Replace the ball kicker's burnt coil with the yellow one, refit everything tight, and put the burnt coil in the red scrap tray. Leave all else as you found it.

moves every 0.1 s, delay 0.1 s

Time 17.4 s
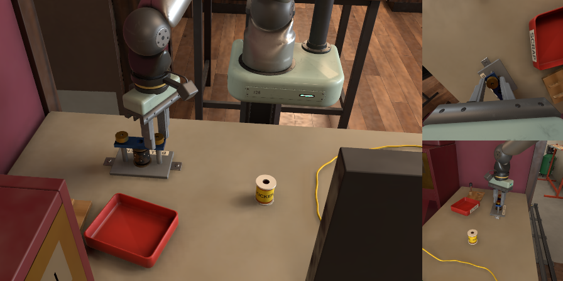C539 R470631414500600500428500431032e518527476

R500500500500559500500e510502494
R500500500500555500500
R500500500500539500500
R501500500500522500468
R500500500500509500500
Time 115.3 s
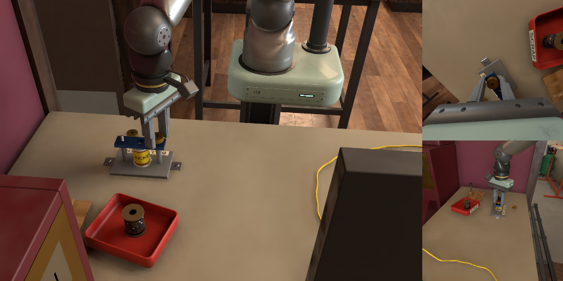C539 R470631414499600500454500411032e517527477

R500500500500442499500e485499509
R500500500500442500500
R500500500500442500500
R500500500500441500500
R500500500500441500500
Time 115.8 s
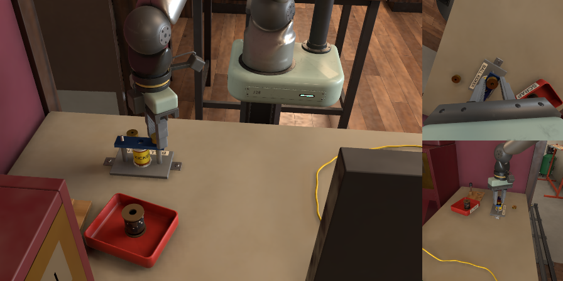C539 R470631414500600500569500427032e509526482

R500500500500442500500
R500500500500442500500
R500500500500441500500
R500500500500441500500
R500500500500442500500e485503508
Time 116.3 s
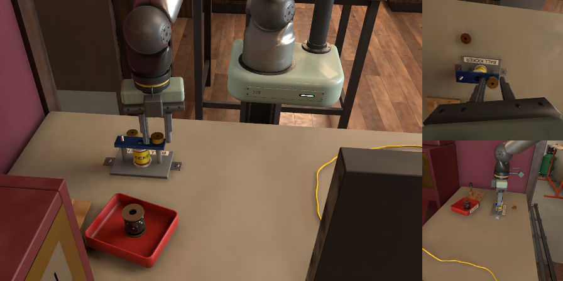C539 R470631414500600500598500520032e504527485

R500500500500442500500
R499500500500442500500
R500500500500442500500
R500500500500441500500
R500500500500441500500
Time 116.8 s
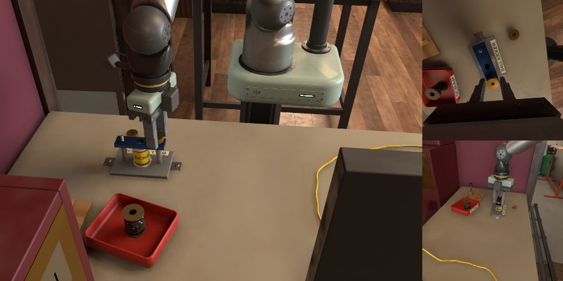C539 R470630414500600500525500597032e496528489

R500500500500442500500
R500500500500445500500
R500500500500461500500
R500500500500479500468
R500500500500491500500e494502503
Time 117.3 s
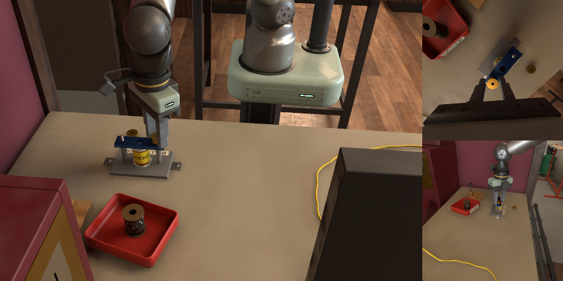C539 R470630414500600500438500578029e489531492

hold
hold
hold
hold
R500500500500525500500
R500500500500550500500
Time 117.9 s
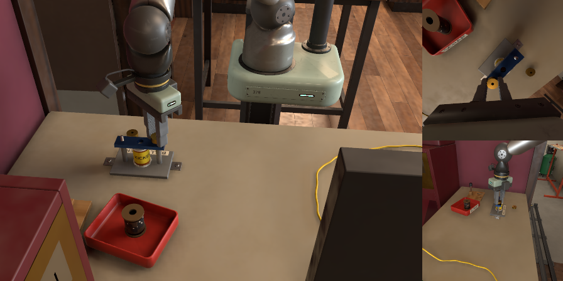C539 R470630414500600500434500575023e488532493

R500500500500558500500
R500500500500558500500
R500500500500558500500
R500500500500559500500
R500500500500559500500
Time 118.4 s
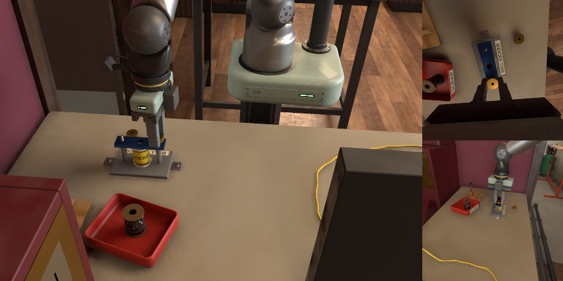C539 R470630414500600500532500595023e496528489

R500500500500558500500
R500500500500558500500
R500500499500559500500
R500500499500559500500
R500500499500558500500
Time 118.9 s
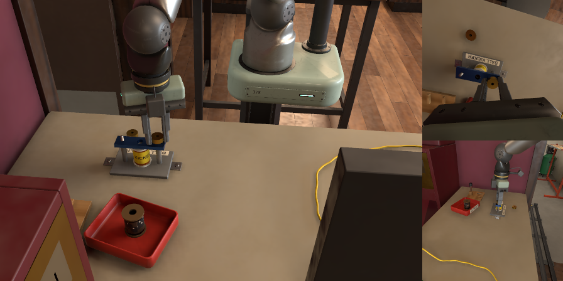C539 R470631414500600500599500512023e504527485

R500500499500558500500e509500495
R500500499500559500500
R500500500500559500500
R500500500500558500500
R500500500500558500500
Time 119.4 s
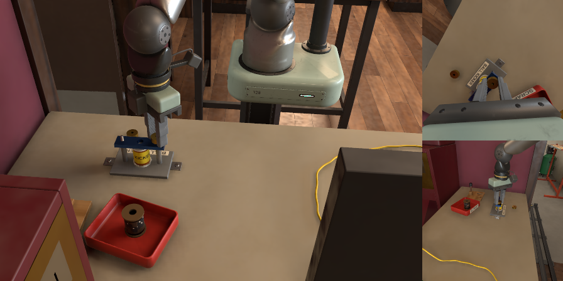C539 R470631414500600500553500415023e510526482

R500500500501559500500
R500500500501559500500
R500500500500558500500
R500500500500558500500
R500500500500559500500
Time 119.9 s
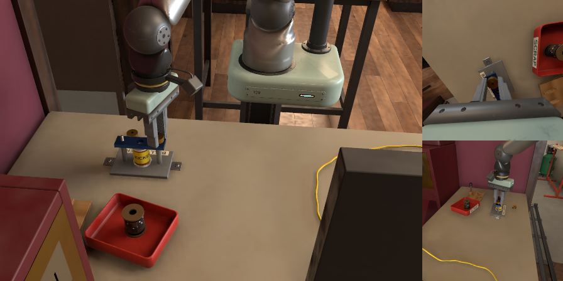C539 R470631414500600500447500415023e517527477

R500500500500559500500
R500500500500555500500e508502493
R500500500500539500500
R500500500500522500510
R500500500500509500509
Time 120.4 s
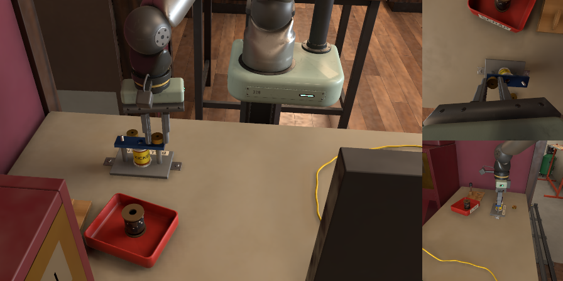C539 R470631414500600500400500502023e523528473

hold
R500500500500500500500
hold
hold
R500500500500475500500
R500500500500450500500
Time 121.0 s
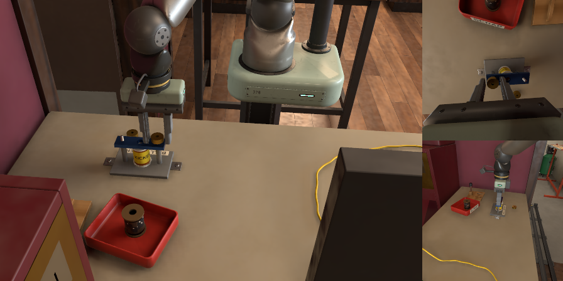C539 R470631414500600500400500501032e523528473

R499500501500442500500
R500500500500442500500
R500500500500442500500
R500500500500441500500
R500500500501441500500
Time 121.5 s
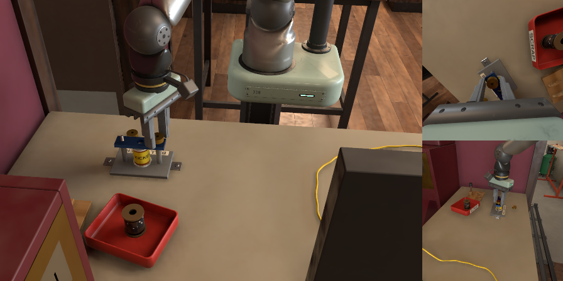C539 R470631414500600500465500407032e515526478

R500500500501442500500
R500500500500442500500
R500500500500441500500
R500500500500441500500
R500500500500442499500e485501509
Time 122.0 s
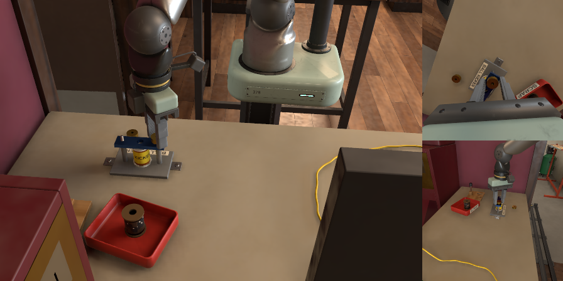C539 R470631414499600500561500420032e511526481

R500500500500442499500
R500500500500442500500
R501500500500442500500
R500500500500442500500
R499500500500441500500
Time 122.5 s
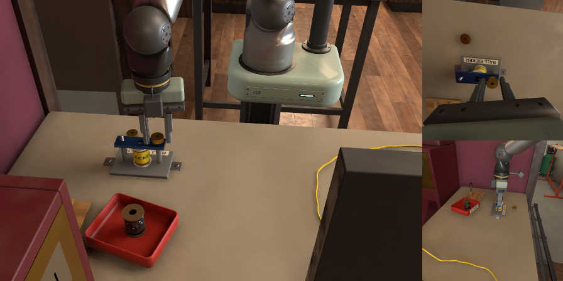C539 R470631414500600500598500520032e503527485

R500500500500441500500
R500500500500442500500
R500500500500442500500
R500500500500441500500e483505509
R500500500500441500500
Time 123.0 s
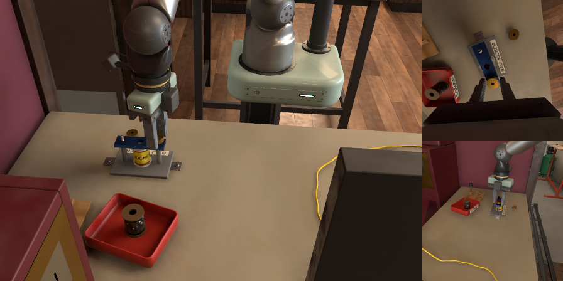C539 R470631414500600500524500597032e497528489

R500500500500442500500
R500500500500445500500
R500500500500461500500
R500500500500479500468
R500500500500491500500
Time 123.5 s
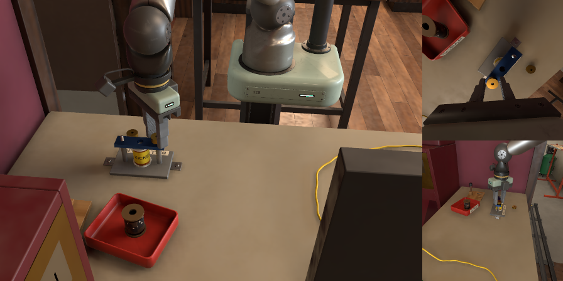C539 R470631414499600500436499576030e488531493

R500500500
hold
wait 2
R500500500499525500500
R500501500499550500500
R500500500500558500500
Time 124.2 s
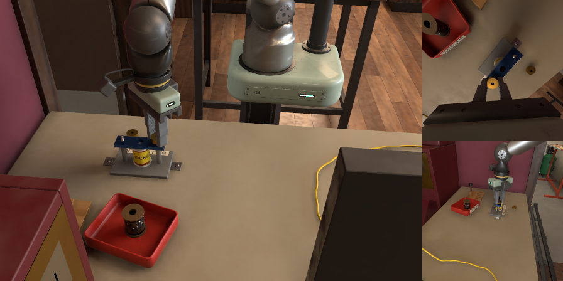C539 R470631414500600500446500584023e489531492

R500500500500559500500
R500500500500559500500
R500500500500558500500
R500500500500558500500
R500501500500559500500
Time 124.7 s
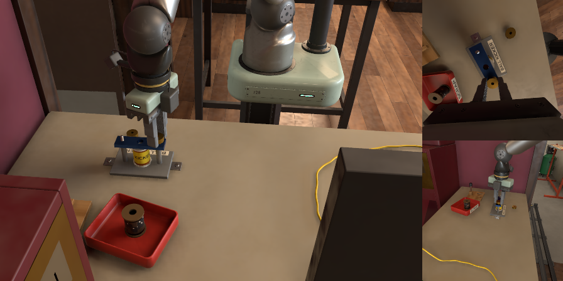C539 R470631414500600500562500579023e500528487

R500501500500559500500
R500501500500558500500e510498495
R500501500500558500500
R500500500500558500500
R500500500500559500500
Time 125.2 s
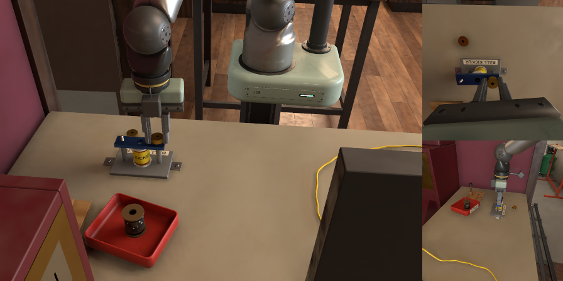C539 R470631414500600500599500490023e505527484

R500501500500559500500
R500501500500558500500
R500501500500558500500
R500501500500558500500
R500501500500558500500
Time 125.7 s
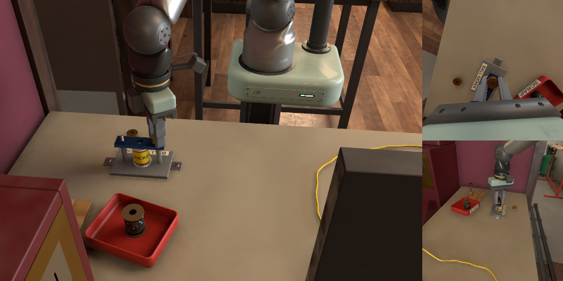C539 R470631414500600500533500406023e512526480

R500501500500559500500
R500501500500559500500e509501494
R500501500500558500500
R500501500500558500500
R500501500500558500500
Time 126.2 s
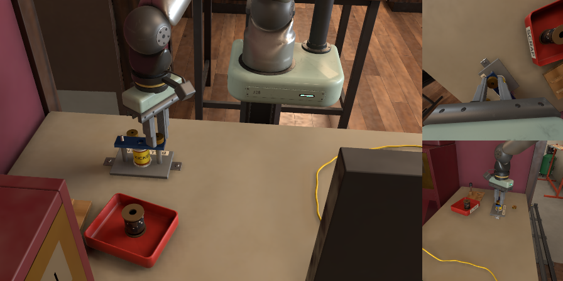C539 R470631414500600500429500429023e518527477

R500501500500556500500
R500501500500540500500
R500501500500521500510
R500500500500509500509
hold
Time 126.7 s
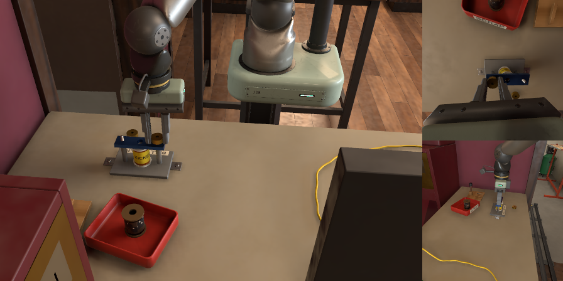C539 R470631414500600500400500504031e523528473

R500500500
hold
hold
R500500500500475500500
R500500500500450500500
R499500500500442500500
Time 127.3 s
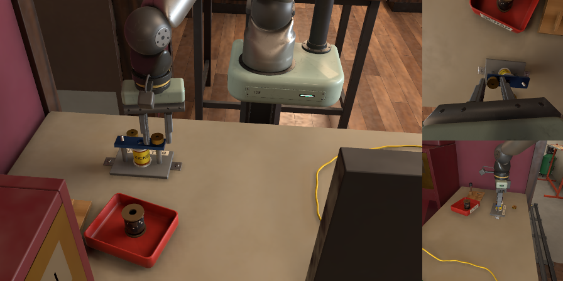C539 R470631414500600500405500470032e521527474

R500500500500441500500
R500500500500442500500
R500500500500442500500
R500500500501441500500
R500500500501441500500e485500509
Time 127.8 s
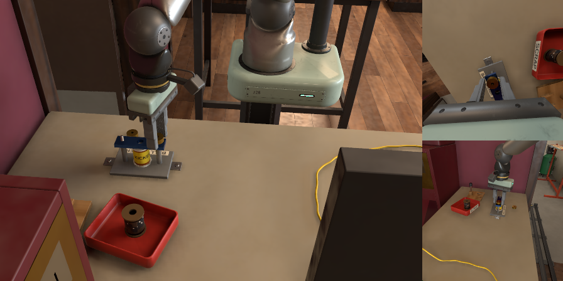C539 R470631414500600500475500403032e516526478

R500500500500442500500
R500499500500442499500
R501500500500442499500
R499501500500442500500
R500500500500441500500
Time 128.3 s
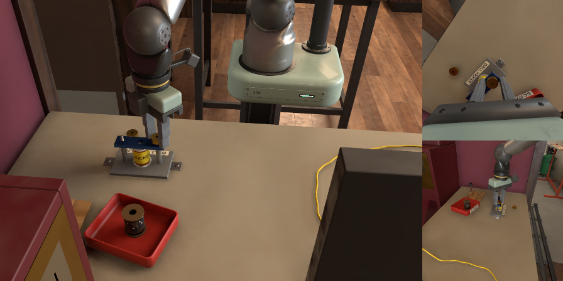C539 R470631414500600500583500445032e507527483

R500500500500442500500
R500500500500442500500
R500500500500442500500
R500500500500442500500
R500500500500442500500
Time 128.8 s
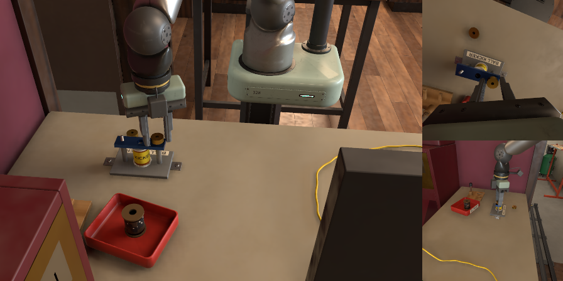C539 R470631414500600500591500541032e502527486

R500500500500441500500
R500500500500441500500e483504509
R500500500500442500500
R500500500500442500500
R500500500500441500500
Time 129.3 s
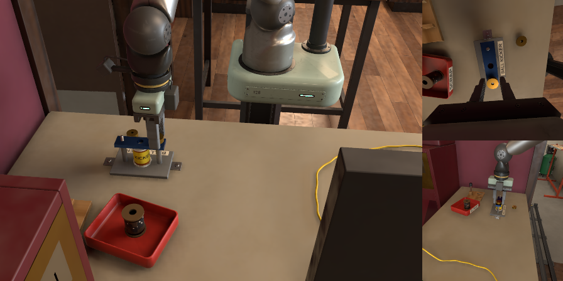C539 R470631414500600500491500600032e493530491

R500500500500445500500
R500500500500461500500
R500501500500479500468
R500500500500491500500
hold
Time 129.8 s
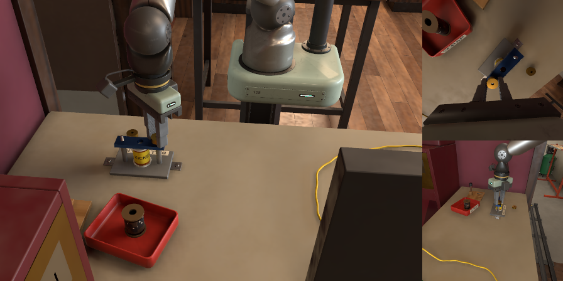C539 R470631414500600500435500576024e488531493

hold
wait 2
R500500500500525500500
R500500500500550500500
R500500500500558500500
R500500500500558500500
